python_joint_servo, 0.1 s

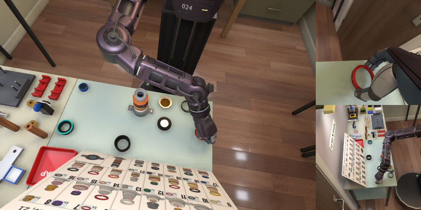R joints 73 16 -98 94 46 -51 48, 486 107 28, 0 0 -100, 71 71 0, 48, tips 13 10 104, 20 70 105, 5 70 105, -9 35 47, -18 35 43. Torso joints 665. Base. Camera 712 -69 621, -46 0 -89, -16 98 8
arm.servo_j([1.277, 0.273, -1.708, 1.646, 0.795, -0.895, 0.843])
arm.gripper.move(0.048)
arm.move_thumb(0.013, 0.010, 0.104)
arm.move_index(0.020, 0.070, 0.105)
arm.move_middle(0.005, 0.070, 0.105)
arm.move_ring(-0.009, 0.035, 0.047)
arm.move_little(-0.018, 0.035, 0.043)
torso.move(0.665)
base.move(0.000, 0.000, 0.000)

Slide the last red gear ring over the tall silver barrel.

arm.servo_j([1.345, 0.373, -1.676, 1.789, 0.857, -0.953, 0.838])
arm.gripper.move(0.033)
arm.move_thumb(0.013, 0.019, 0.103)
arm.move_index(0.019, 0.065, 0.105)
arm.move_middle(0.005, 0.064, 0.104)
arm.move_little(-0.018, 0.034, 0.044)
